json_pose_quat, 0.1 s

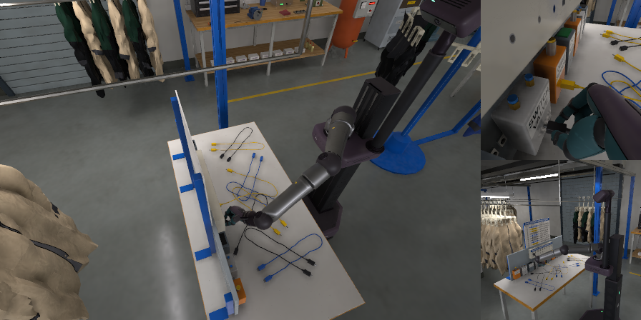R 749 202 56, 56 -1 -83, -2 -100 0, 1, tips 14 38 123, 15 61 126, 7 45 63, -10 43 56, -22 42 51. Base. Camera 863 679 1087, -23 -61 -76, -94 34 1
{"arm": {"position": [0.749, 0.202, 0.056], "rotation": [0.005, 0.955, -0.009, 0.295], "gripper": 0.001, "thumb": [0.014, 0.038, 0.123], "index": [0.015, 0.061, 0.126], "middle": [0.007, 0.045, 0.063], "ring": [-0.010, 0.043, 0.056], "little": [-0.022, 0.042, 0.051]}, "base": [0.000, 0.000, 0.000]}

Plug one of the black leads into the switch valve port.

{"arm": {"position": [0.753, 0.203, 0.056], "rotation": [0.004, 0.956, -0.005, 0.295], "gripper": 0.000, "thumb": [0.022, 0.075, 0.102], "index": [0.026, 0.015, 0.096], "little": [-0.022, 0.042, 0.050]}}
